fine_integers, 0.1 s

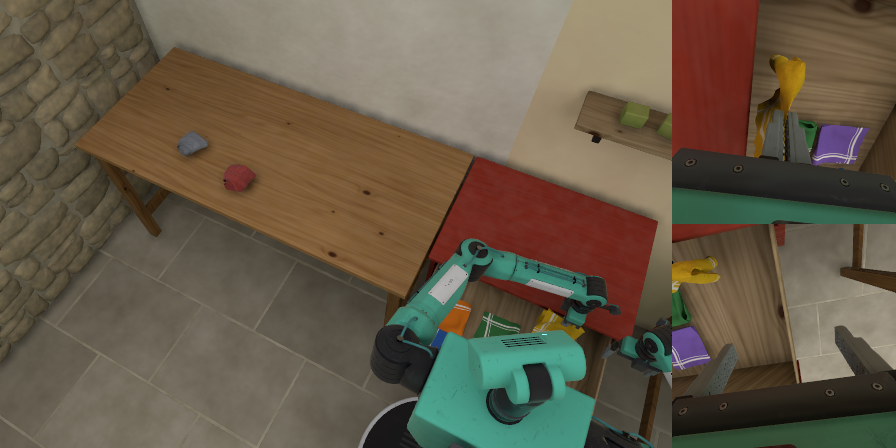R 453 -345 914, -1 0 -100, 1 -100 0, 108. L 542 -174 836, -8 0 -100, -100 0 8, 3. Base. Camera -273 174 2385, 44 27 -85, 47 -88 -4
45305,-34472,91434,-31415,-97,98,10795,54221,-17421,83633,21782,-21810,-815,329,0,0,0

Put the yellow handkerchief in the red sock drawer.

45292,-34490,91432,-31406,-96,99,10795,54641,-17393,81243,21801,-21804,-792,0,1,-9,-5
